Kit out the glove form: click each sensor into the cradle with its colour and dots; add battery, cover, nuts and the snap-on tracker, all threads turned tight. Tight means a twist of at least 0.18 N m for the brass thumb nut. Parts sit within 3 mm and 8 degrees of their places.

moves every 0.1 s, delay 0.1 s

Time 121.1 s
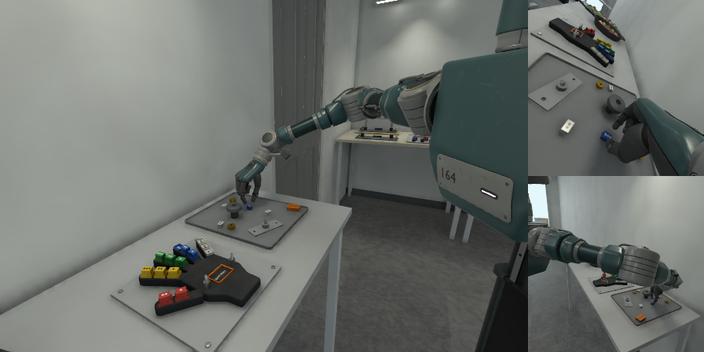C518 R483591459495600496421493439009t515530624i515564625m507543574r490541566l478539559e576511464

R500506499
R500512499500501500500t500502500i500498500
R501511498t500504500i500496500
R501506498
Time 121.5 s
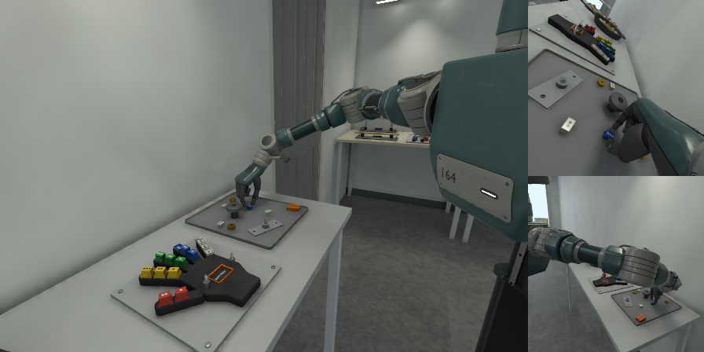C518 R483595459495600495421493439008t515530624i515564625m507543574r490541566l478539559e575512464

R501502499500500500500t500504500i501496500
Rt500503500i501496500
Rt500499500i500499500
Rt500503499i500496499m499500499
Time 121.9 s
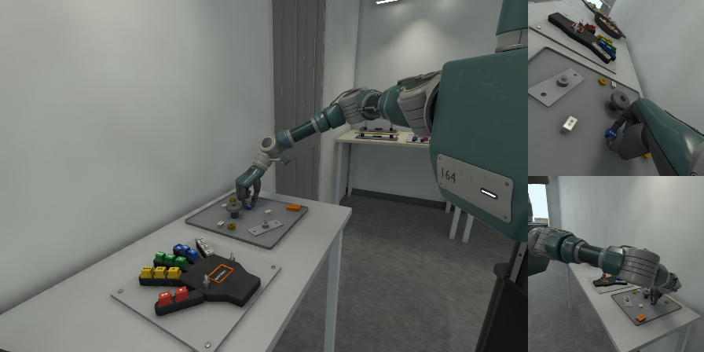C518 R483596459495600495421493439003t515534624i516560626m507543574r490541566l478539559e575512464

R501497499t501507497i501492497m500500497r500500497l501501498
R501489498t501509497l501501497
R499478496t501510497i502491497m500500497
R493469485500498500500i501492498m500500497r500500497l501500498
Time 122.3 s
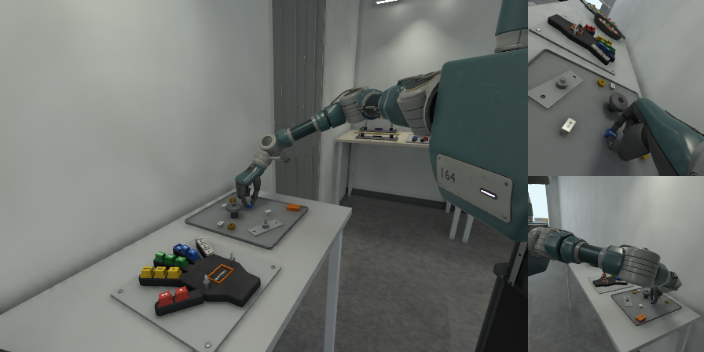C518 R483593459495600495421493439002t515534624i516559625m507543572r490541563l479540557e575512464

R485466471500497500500m500500497l501500498
R476475458500496500500m500500497r500500497l500500498
R469487449500496500500
R466496445500495500500t501508498m500500497r500500497l500500498e465512495
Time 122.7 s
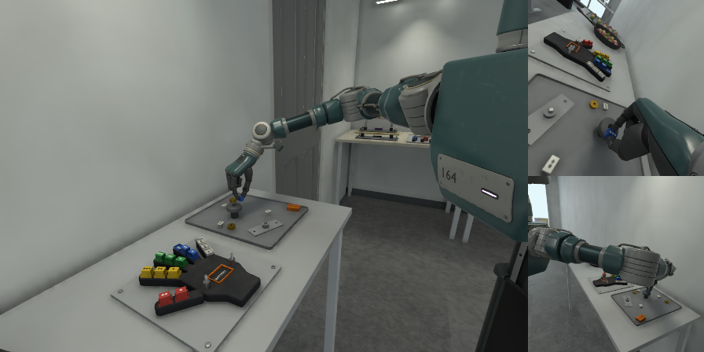C518 R477582448495600495423493436002t515535624i516559625m507543569r490541561l479540555e574511464

R467498445500495500500e463509493
R468499444500495500500m500500497r499501497l500501498
R468499444500495500500
R468500445500495500500m500501498l500501499
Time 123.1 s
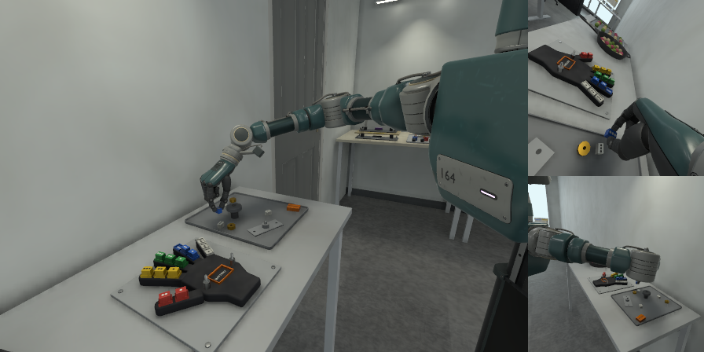C518 R460581422496600495429494430002t515534624i516559625m507544565r490541557l479540553e558516460

R468499446500495501500
R469500448500495501500m500501498r500502499l500501499e458508478
R472502453500496500500e462506477
R481506465e471506481
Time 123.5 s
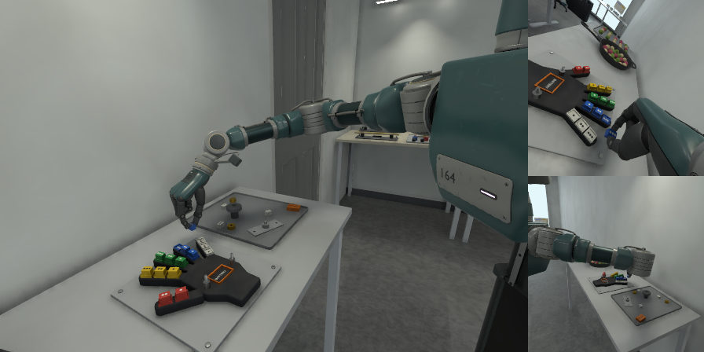C518 R446582399496600495434494425002t515534624i516559625m507545563r490542556l478541551e540520452

R489509479500499501500e484506488
R496506491
hold
hold
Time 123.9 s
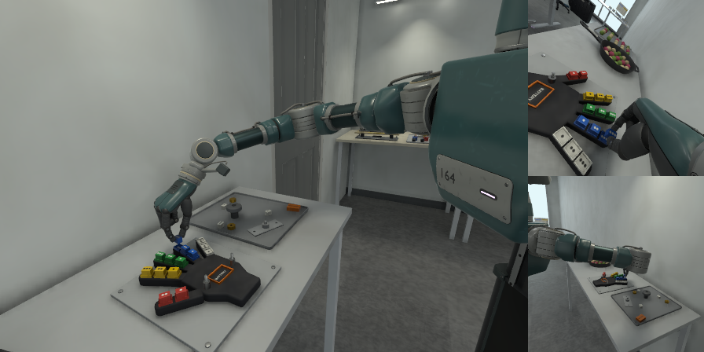C518 R442584391496600495436493424002t515534624i516559625m507545563r490543556l478542551e531522446

hold
R501506498
R500512498
R501512499
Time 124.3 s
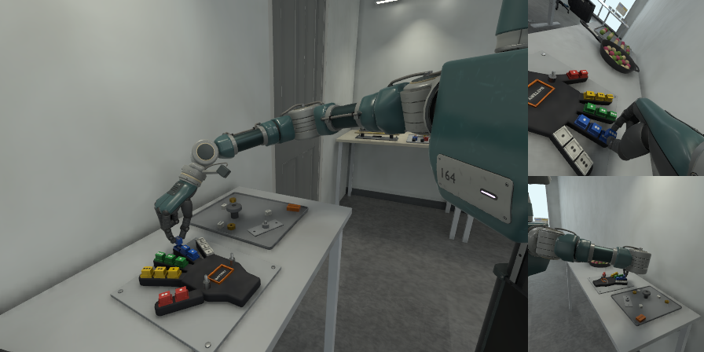C518 R442585391496600494435493424002t515534624i516559625m507545563r490543556l478542551e531522446

R501507499
R501503499
hold
hold
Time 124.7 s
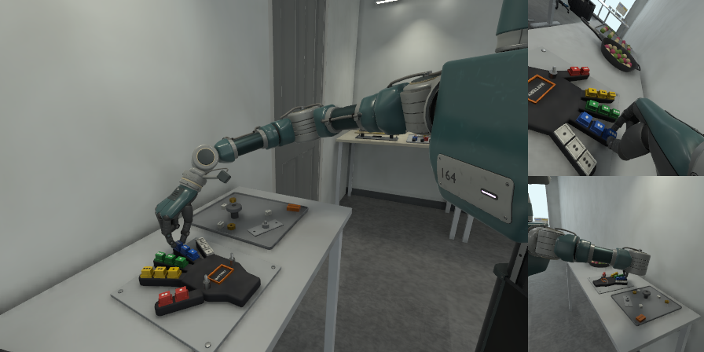C518 R441589391496600494435493424002t516534624i516559625m507545563r490543556l478542551e531524446

R502503499t501517494i503483493m500500501r500500501l501500501
Rt502528488i505473487
R502505500t503532485i506469484
R502508500t504532484i506469483r500500499l500500499
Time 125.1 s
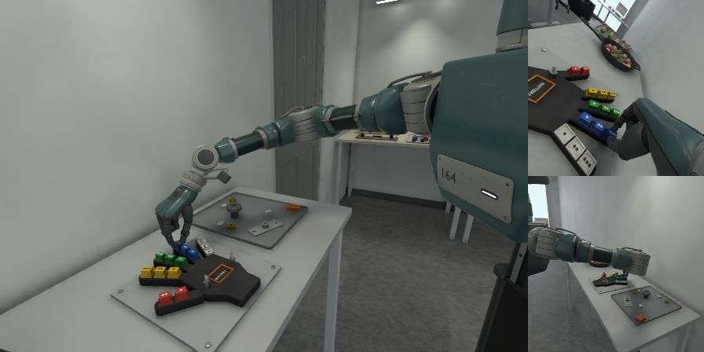C518 R441589391496600494435493424001t515535624i516558625m507545563r490543557l479542552e531524446

R503510500t504532485
R503512500m500500499
R503514500
R504517501
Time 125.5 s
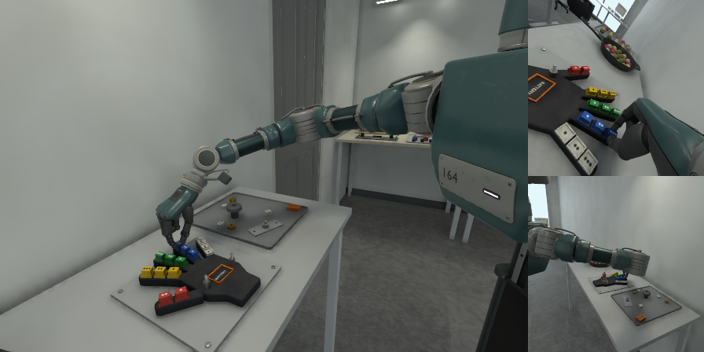C518 R442590391495600494435492424000t516536623i516558625m507545563r490543556l478542551e531525446

R504519501
R504521501
R504521501
R504519501
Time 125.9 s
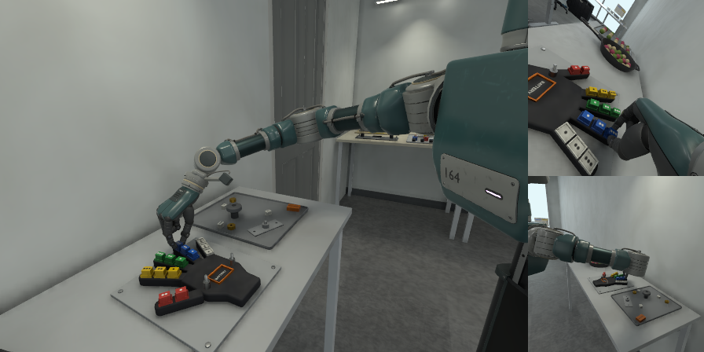C518 R442590391494600493435491424000t515537623i516558625m507545563r490543556l478542551e531525446

R503515500
R502509499t503524490i504475489
R501505499t501508497i501491497
R501502498t500499500i500501500
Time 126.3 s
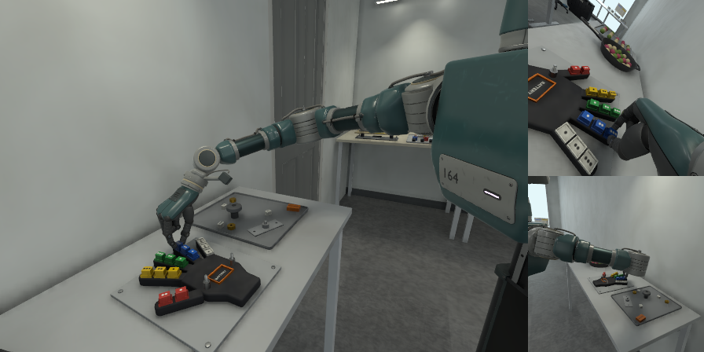C518 R442589391495600494435492424000t516536623i516559625m507545563r490543556l478542551e531525446

R501502498t500499500
Rt500499500i500502500
Rt500499500i500502500
R502499498t500499500i500503500
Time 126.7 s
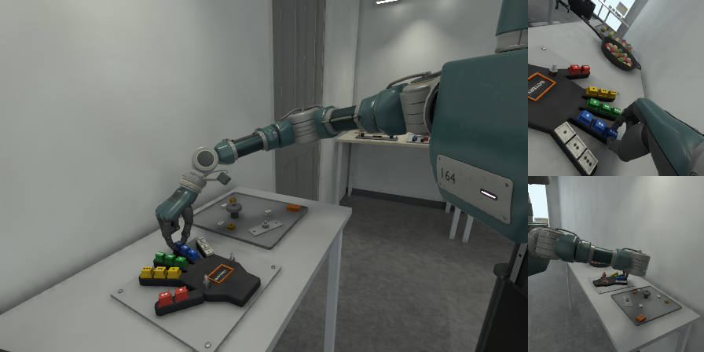C518 R441590391496600494435493424004t516534623i516561625m507545563r490543556l478542551e531525445

R502497499t500499500i500502500
R502488501500501500500i500501500
R504479508500504500500t500498500m500500501r500500501l500500501
R509478527500511500500i499500500m500499505r500500503l500499504e519484516
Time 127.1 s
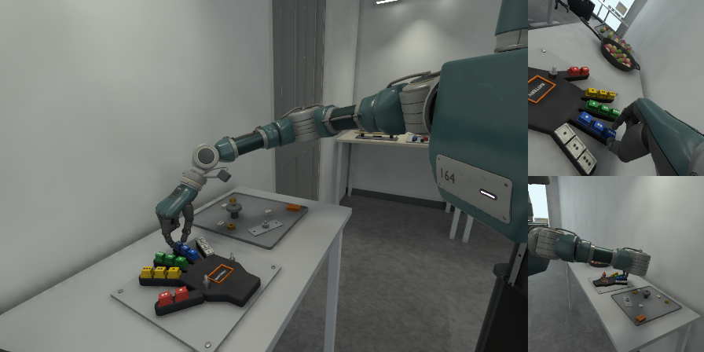C518 R442587392496600494435493425006t515533623i516563625m507545563r490543556l478542551e532524446

R515484547500519500500t500497501i499501500m500499506r500499504l500499503
R518491560500528500500m500499505r500498507l501498505
R519497564500534500500r500499504l500499503
R519499565500537500500m500500502r500501503l500500503
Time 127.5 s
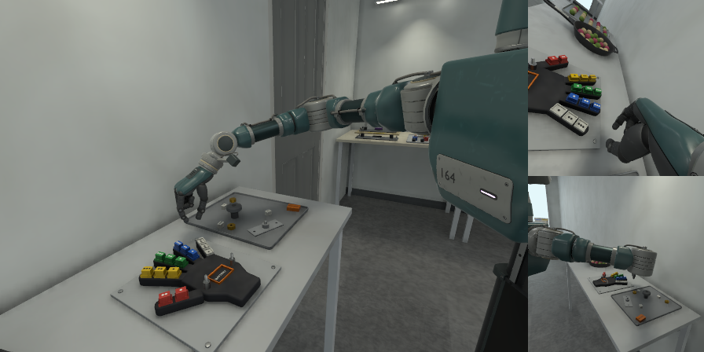C518 R447581414495600496414493450009t515530624i515564625m507543568r490541562l478540556e544518455

R519499564500538500500m499500502r500500502l500500502
R519500564500538500500
R519501564500537500500m500500502
R518508560500535500500m500500502r500499501l501500501
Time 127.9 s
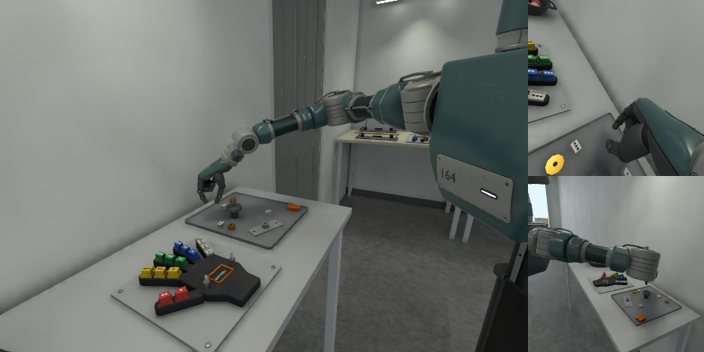C518 R455581442493600500400493503009t515529624i515564625m506543570r490541564l478540558e560514461

R515516553500531500500m500500502r500499502
R510522534501521500500m500500502
R505523515501512499500m500500502l500499501
R502515503e493500499
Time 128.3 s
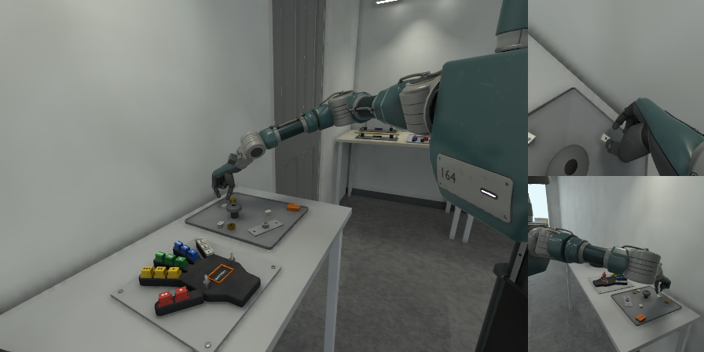C518 R460589462494600502409493541009t515529624i515564625m506543573r490540566l479540559e565514462

Re495499499
Rm500501501
R502500498500500500500
hold
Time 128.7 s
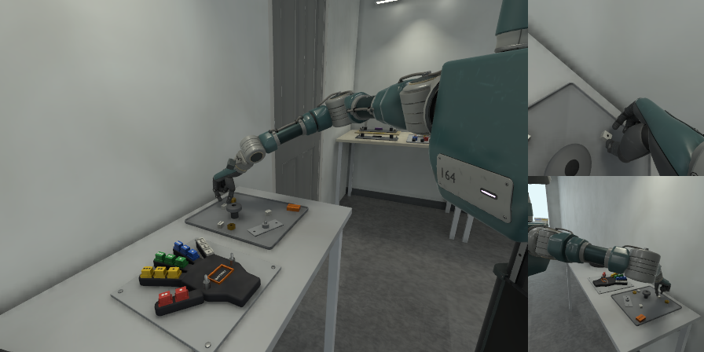C518 R460591462495600503410494543009t515529624i515564625m506543574r490540566l478539560e563514462

R500500498
R500506499
R501512499t500503500i500498500
R501511499t500505500i500496500
R501506499
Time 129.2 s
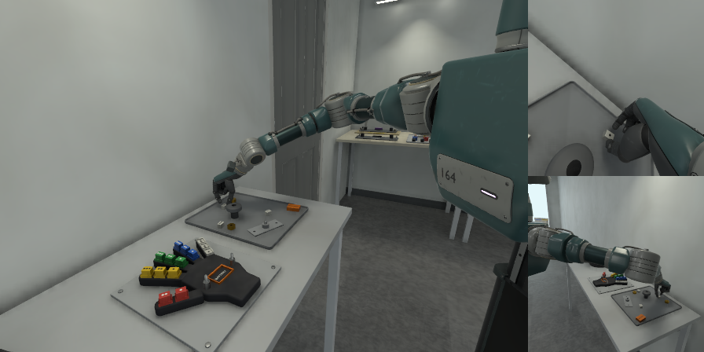C518 R460594462494600503410494543009t515530624i515564625m506544574r490540566l478539560e562515461

R501501499500500501500t499505500i500496500
Rt500504500i501496500
Rt500501500i500499500
Rt501505498i501495498m500500499r500500499l500501499
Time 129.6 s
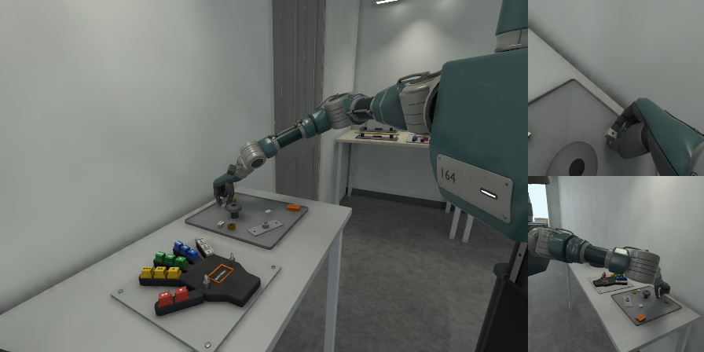C518 R460596462494600502410493543003t515534625i515561626m506544574r490540566l478539560e562516461

R501498499t501509497i501491497m500500497r500500497l501500497
R501490498t501510497i501491497
R501479495500498500500t501510497i502491497m500500497r500500497l501501497
R501469484500494500500m500500497r500500497l501501497
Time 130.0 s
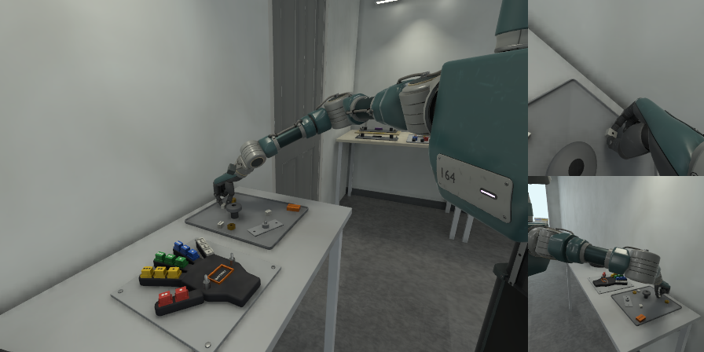C518 R460595462494600502410493543002t515535624i516560625m507544572r490540564l479539557e563515462

R502466470500489500500m500500497r500500497
R502474454500483500500i501491497m500500497r500500497l500500498
R501487443500478500500
R501495438500476500500m500500497r500500497l500500498
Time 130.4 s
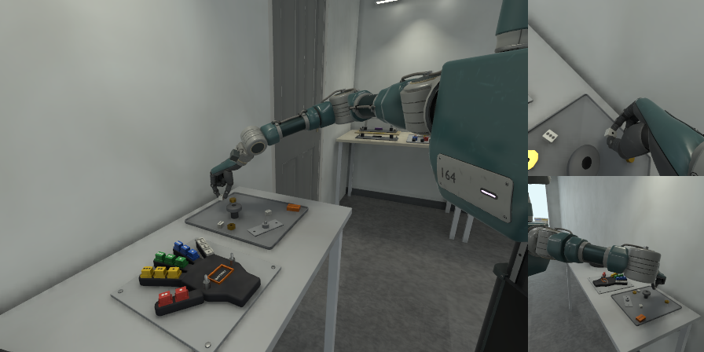C518 R461582451493600501404493528002t515535624i517560625m507544569r491540561l479540554e566513462

R501499437500475500500
R501500436500475500500e485501497
R502500437500475500500m500500497r499501499l500501499
R502499437500475500500
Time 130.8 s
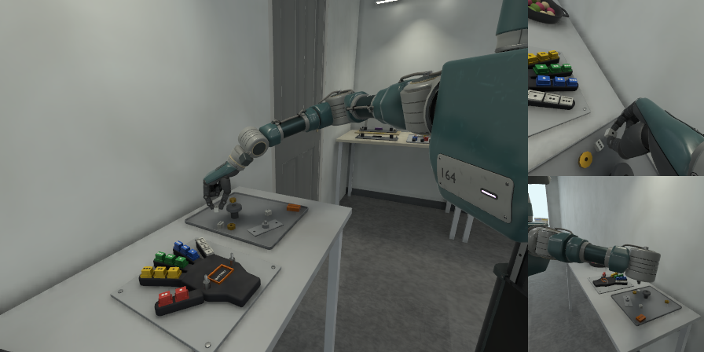C518 R461581427493600500400493496002t515535624i516559625m507544566r491540558l479540553e561514461

R502500438500476500500
R502501441499479500500m500501499r500501499l500501499
R502503447499482500500e475505490
R501506461500488500500e479503491
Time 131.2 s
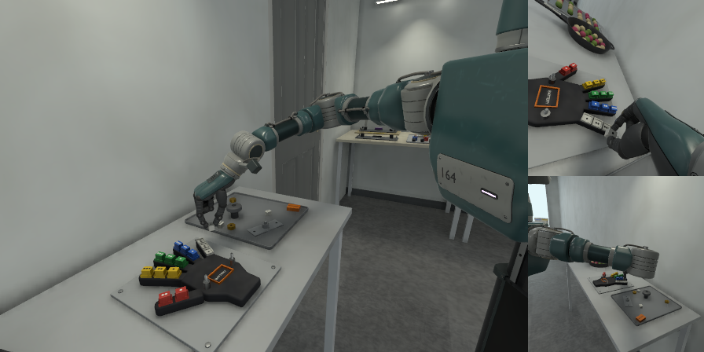C518 R461581401494600497408493461002t515535624i516559625m507544563r490540557l479541552e551516458

R501508476500494500500r500502499
R502506489
hold
R501500499
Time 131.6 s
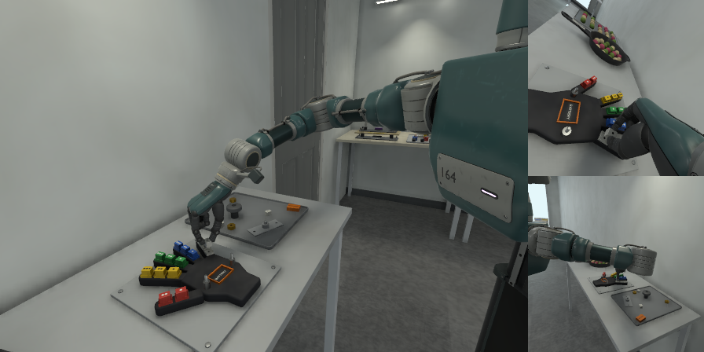C518 R462584386495600496415493447002t515535624i516560625m507545563r490542556l478542551e545517455

hold
hold
hold
R501505500500501500500
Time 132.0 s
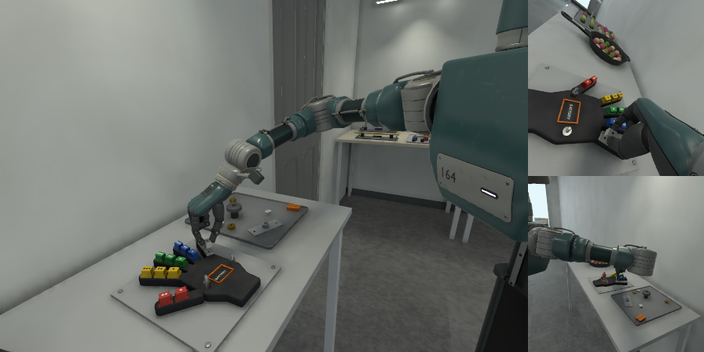C518 R462584386495600496415493448002t515535624i516560625m507545563r490543556l478542551e545518455

R501511500500502500500
R501512500500502500500
R501508499
R501504499
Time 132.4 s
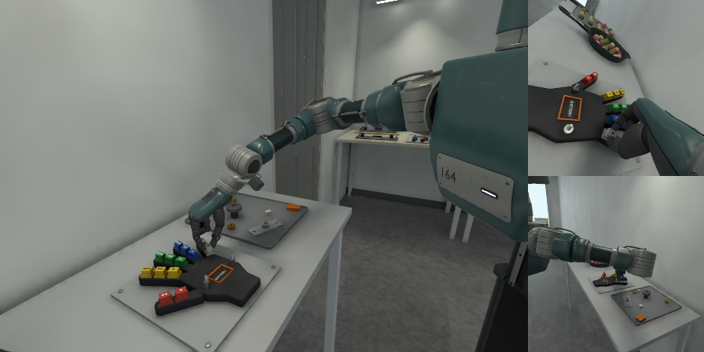C518 R462589386495600496414493450002t515535624i516560625m507545563r490543556l478542551e544519455

hold
hold
R501502499t503518494i502483494m500499501r500500501l500500501
R502503499t505529487i505473487
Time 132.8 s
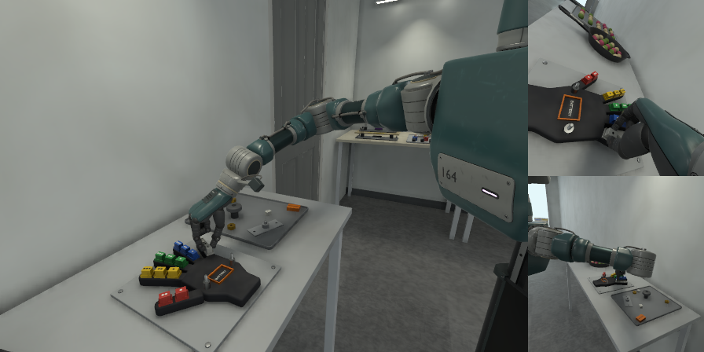C518 R462589386494600496414493450002t515535624i516559625m507545563r490543556l478542551e544519455

R502505500t505533484i506469484
R502507500m500501500r500500499
R503510500m500501499l500500499
R503512500i506469484
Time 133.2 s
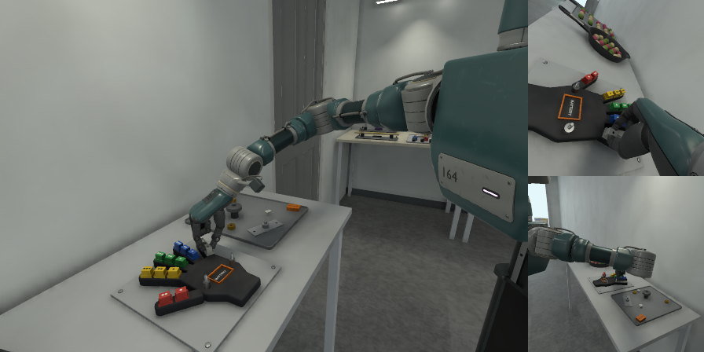C518 R462589386494600496414492449000t516537624i516559625m507544564r490543557l478542552e545520455

R503515501
R503517501
R504519502
R504521502
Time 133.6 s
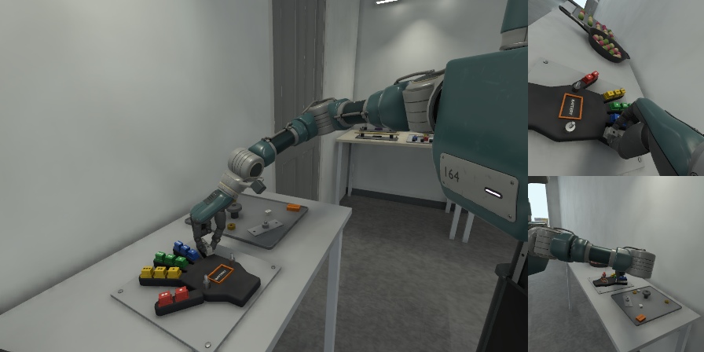C518 R462590386493600495414491449000t516537623i516559625m507545563r490542556l478542551e545520455

hold
R503519502
R502514501
R501509500t503524490i505475489
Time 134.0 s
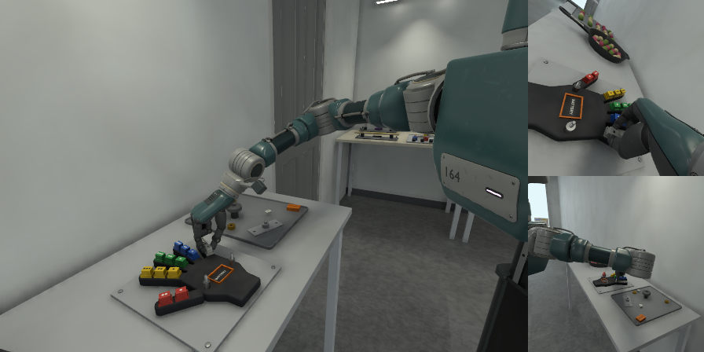C518 R462590387492600495414491449000t516538623i516560625m507545563r490542556l478542551e545520455

R500505499t501508497i502491497
R500502499t500500499i500501500
R500501499t500500499i500502500
Rt500499500i500502500
